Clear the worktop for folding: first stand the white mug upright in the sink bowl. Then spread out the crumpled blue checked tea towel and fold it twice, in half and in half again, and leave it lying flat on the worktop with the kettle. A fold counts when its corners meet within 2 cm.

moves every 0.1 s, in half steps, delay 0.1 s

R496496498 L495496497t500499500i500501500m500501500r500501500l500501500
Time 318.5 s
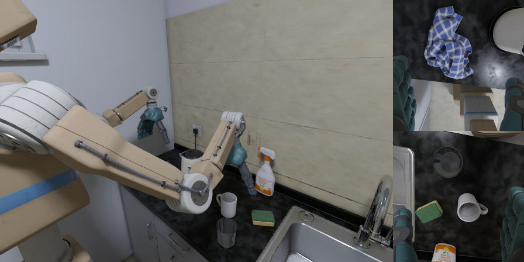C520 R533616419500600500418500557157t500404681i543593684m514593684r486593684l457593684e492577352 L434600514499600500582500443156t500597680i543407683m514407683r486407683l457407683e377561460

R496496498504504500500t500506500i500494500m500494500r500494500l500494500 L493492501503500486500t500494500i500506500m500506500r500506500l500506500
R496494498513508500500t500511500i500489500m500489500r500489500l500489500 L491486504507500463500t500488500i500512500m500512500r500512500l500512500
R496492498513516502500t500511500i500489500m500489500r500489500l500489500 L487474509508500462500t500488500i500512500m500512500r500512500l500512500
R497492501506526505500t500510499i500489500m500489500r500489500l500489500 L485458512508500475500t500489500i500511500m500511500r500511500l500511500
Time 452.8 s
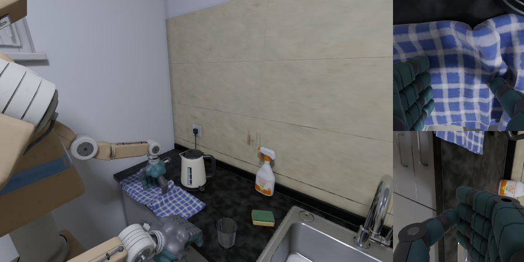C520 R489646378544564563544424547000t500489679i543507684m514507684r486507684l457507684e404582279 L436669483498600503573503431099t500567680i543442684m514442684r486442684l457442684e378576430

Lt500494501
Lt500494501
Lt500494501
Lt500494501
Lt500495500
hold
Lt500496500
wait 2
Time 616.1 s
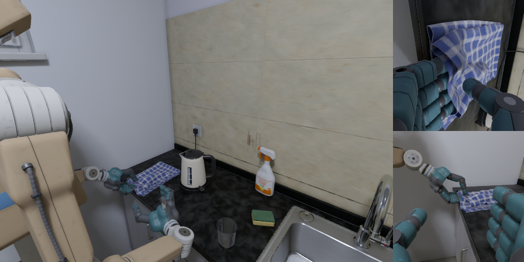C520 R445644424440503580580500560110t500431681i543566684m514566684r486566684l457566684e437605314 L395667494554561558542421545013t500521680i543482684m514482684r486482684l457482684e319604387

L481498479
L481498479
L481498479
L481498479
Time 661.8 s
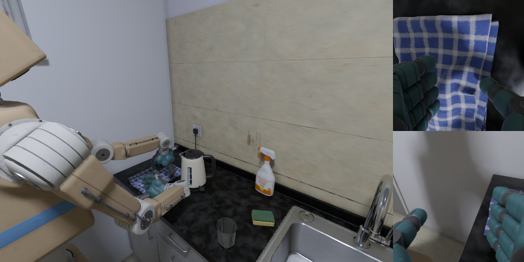C520 R419658462409527531532500595110t500431681i543566684m514566684r486566684l457566684e447612370 L443663519491595531573527438072t500551680i543453683m514453683r486453683l457453683e386589444

R505506503 L497508496
R505508503 L496510498
R504508502 L496510498
R503506499 L496508495
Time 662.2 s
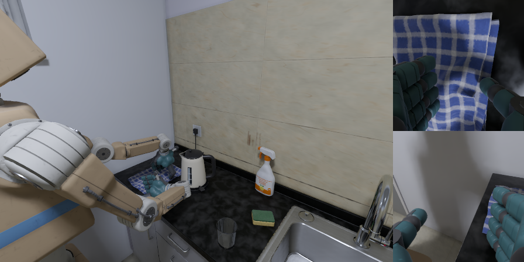C520 R420660463409527531532500595110t500431681i543566684m514566684r486566684l457566684e449610372 L443665519491595531573527438072t500551680i543453683m514453683r486453683l457453683e387587445

R501504498 L496504495
R499504497 L496508495
R499504497
R499504497 L493508496
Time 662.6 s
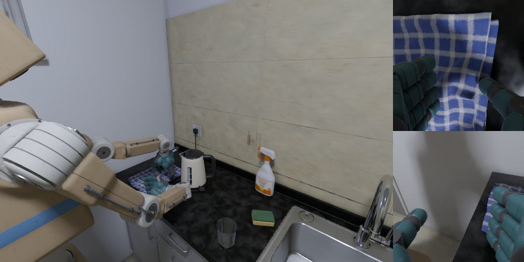C520 R420662464409527531532499595110t500431681i543566684m514566684r486566684l457566684e451609374 L444666519492595531573527437070t500548680i543453683m514453683r486453683l457453683e387586446

L491508495
R499502497496500498500 Lt500503500
hold
R497502496l500501500 Lt500504501
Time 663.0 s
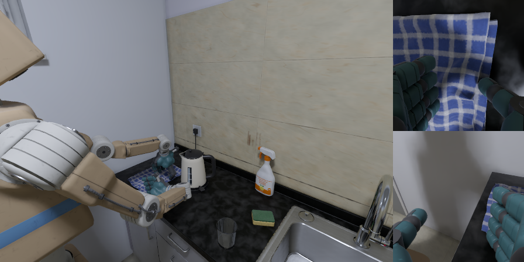C520 R420662464409527531532498595109t500431681i543566684m514566684r486566684l457566684e451609374 L444666519493595531573526437070t500548680i543453683m514453683r486453683l457453683e387586446

hold
L491504495t500505501
L493502496
L493502496t500505501
L493500496t500505501
R496502494
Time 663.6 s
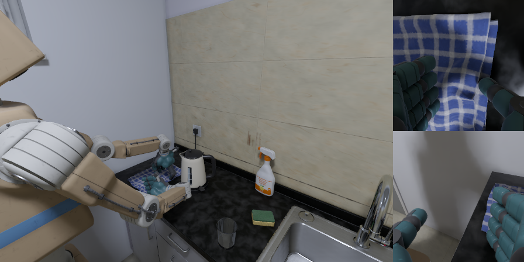C520 R420662464409527531532498595109t500431681i543566684m514566684r486566684l457566684e450609374 L444666519492595531573526437071t500549680i543453683m514453683r486453683l457453683e387586446

R495502493
R495502493
R493502492
R491502491l500500499
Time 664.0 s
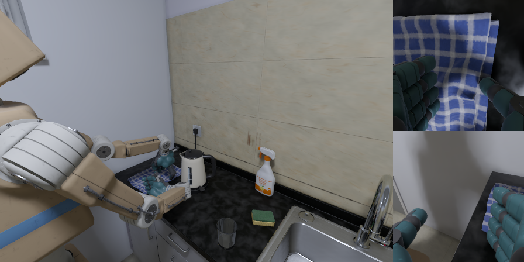C520 R420662464409528532532498595110t500431681i543567684m514567684r486567684l457567684e450610373 L444666519492595531573526437072t500550681i543453683m514453683r486453683l457453683e387586446

R491502491
R490502488
R490502488
hold
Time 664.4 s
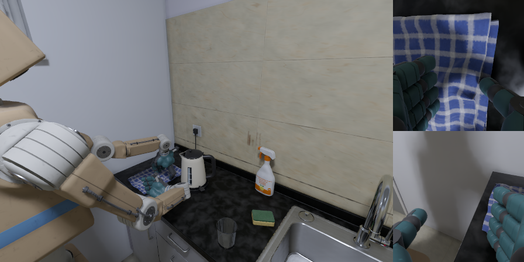C520 R419662463409528532533498595111t500431681i543567683m514567683r486567683l457567683e448611371 L444666519492595531573526437072t500550681i543453683m514453683r486453683l457453683e387586446

R493502492
R494502490l500499500
R494502490l500498500
hold
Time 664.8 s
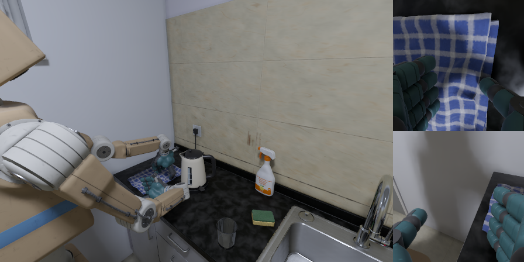C520 R419662462409528532533498595111t500431681i543567683m514567683r486567683l457567683e448611370 L444666519492595531573526438072t500550681i543453683m514453683r486453683l457453683e387586446

R495502493
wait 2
R495502493
Rl500497500 Lt500503500
R493502492
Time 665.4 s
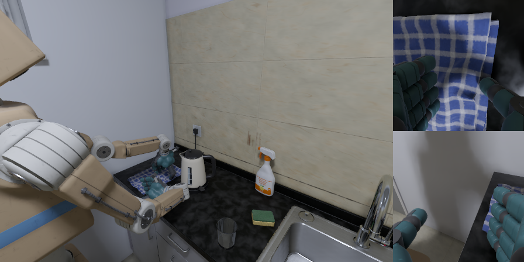C520 R418662462409528532533498595111t500431681i543567683m514567683r486567683l457567683e447612370 L444666519492595531573526438072t500550681i543453683m514453683r486453683l457453683e387586446

R492502489
R492502489
R492502489
R490502488l500496500
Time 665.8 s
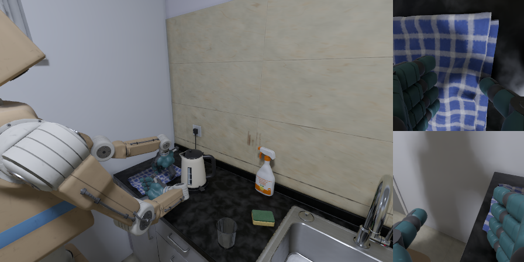C520 R418662462409528532533497594111t500431681i543567683m514567683r486567683l457567683e446612369 L444666519492595531573526437072t500550680i543453683m514453683r486453683l457453683e387586446

R488502487 Lt500503500
R488502487
hold
R492502489l500495500
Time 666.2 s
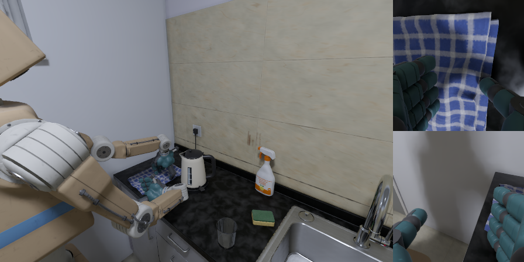C520 R417662461410528532533497594111t500431681i543567683m514567683r486567683l457568683e445613368 L444666519492595531573526437072t500550680i543453683m514453683r486453683l457453683e387586446

hold
hold
R493502492l500494500
hold
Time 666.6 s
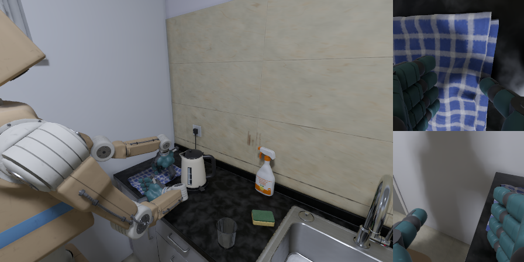C520 R416662460409528532533497594111t500431681i543567683m514567683r486567683l457567683e445614367 L444666519492595531573526437072t500551680i543453683m514453683r486453683l457453683e387586446

hold
R496496494
R498490495
R499482497l500494500
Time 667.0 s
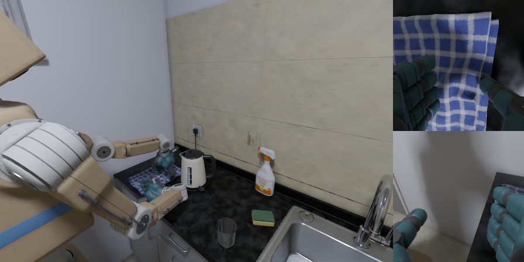C520 R416661460409528531532499595109t500431681i543566684m514566684r486566684l457566684e444614367 L444666519492595531573526437072t500551680i543453683m514453683r486453683l457453683e387586446

R499476502l500498500
R500476504l500499500 Lt500502500
R503480511l500501500 Lt500502501
R505486521
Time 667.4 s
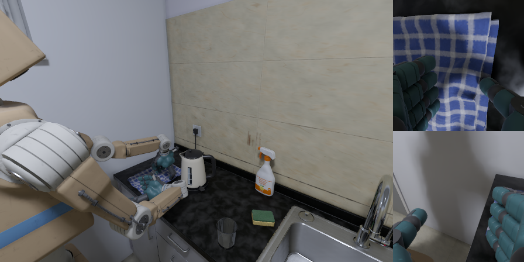C520 R417657461409528531532500595109t500431681i543566684m514566684r486566684l457566684e445613368 L444666519492595531573526438072t500551680i543453683m514453683r486453683l457453683e387586446

R504492527
R505494530
R505496530
R505496525
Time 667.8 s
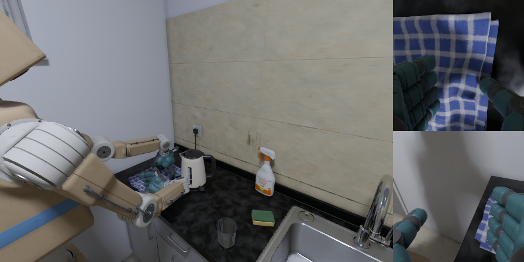C520 R418657468409527531532500595110t500431681i543566684m514566684r486566684l457566684e449608376 L444666519492595531573526437072t500550681i543453683m514453683r486453683l457453683e387586446

R503494520
hold
Lt500502500
R498496495
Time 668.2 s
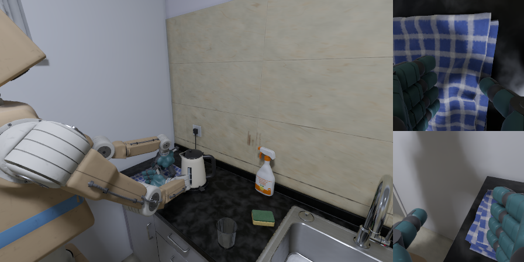C520 R419657471409528531532500595110t500431681i543566684m514566684r486566684l457566684e451604380 L444666520492595531573526437072t500550681i543453683m514453683r486453683l457453683e387586446

hold
R497496496
R494498495
R491502491
R489504490
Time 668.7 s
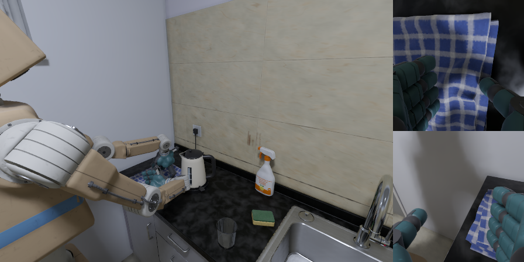C520 R418657471409528531532500595110t500431681i543566684m514566684r486566684l457566684e451605379 L444666520492595531573526438072t500550680i543453683m514453683r486453683l457453683e387586446

R489506490
R491504491
R495504493
R497504496
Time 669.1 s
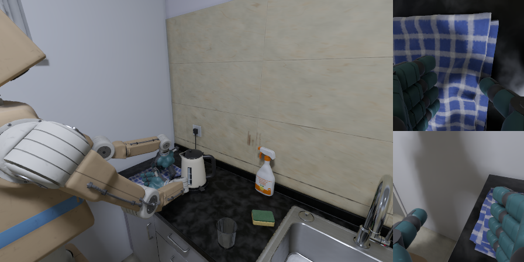C520 R417660470409528531532500595110t500431681i543566684m514566684r486566684l457566684e450605379 L444666519492595531574526438072t500550680i543453683m514453683r486453683l457453683e387586446

R499504497
R500502496
R498500495
R497500492
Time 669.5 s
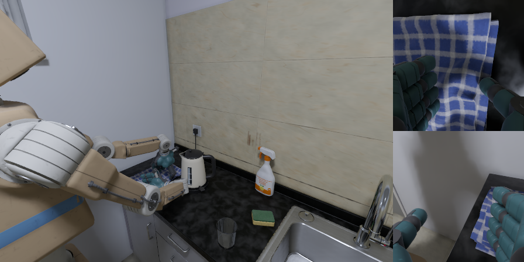C520 R417661470409527531532499595110t500431681i543566684m514566684r486566684l457566684e451604380 L444666519492595531574526438072t500550680i543453683m514453683r486453683l457453683e387586446

hold
R496498491 Lt500501500
R497498489
R495498488
